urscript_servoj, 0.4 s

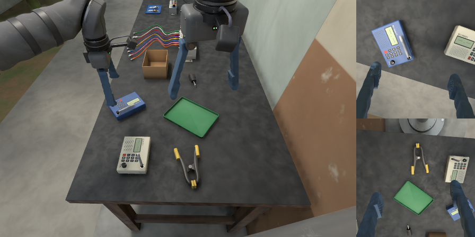R joints 115 41 -86 119 -106 122 -141, 391 -141 353, 0 0 -100, 0 100 0, 124. L joints 92 20 -88 73 -129 113 -79, 631 97 193, 4 3 -100, -100 8 -4, 124. Camera 95 -17 622, 63 -14 -77, -22 -98 0
servoj([2.0014, 0.7190, -1.5035, 2.0758, -1.8425, 2.1206, -2.4671]) # right
rq_move(0) # right
servoj([1.5998, 0.3470, -1.5423, 1.2682, -2.2509, 1.9676, -1.3803]) # left
rq_move(0) # left

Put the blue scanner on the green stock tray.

servoj([2.0004, 0.7200, -1.5026, 2.0759, -1.8417, 2.1196, -2.4672]) # right
servoj([1.4677, 0.1144, -1.5012, 0.7689, -2.3237, 1.8080, -1.0901]) # left
